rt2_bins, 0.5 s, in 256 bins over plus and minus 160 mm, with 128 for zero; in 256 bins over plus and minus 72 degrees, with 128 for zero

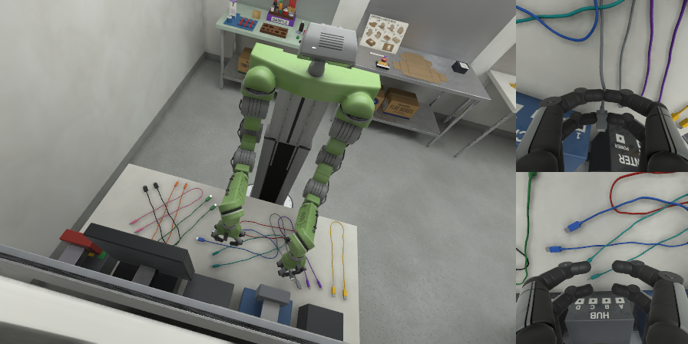R 557 -161 129, 5 0 -100, 0 100 0, 26, tips 18 -21 131, 18 21 131, -18 21 131, -18 -21 131. L 600 129 71, 17 8 -98, -43 90 0, 0, tips 19 7 129, 18 -4 129, -18 -13 130, -18 14 129. Base. Camera 897 -90 1124, -59 -2 -81, -23 96 14

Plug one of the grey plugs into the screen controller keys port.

0 128 128 128 128 128 128 202 128 128 128 128 128 128 128 128 128 128 128 128 72 113 227 146 92 139 255 128 128 128 128 128 128 128 128 128 128 128 128 128 128 128
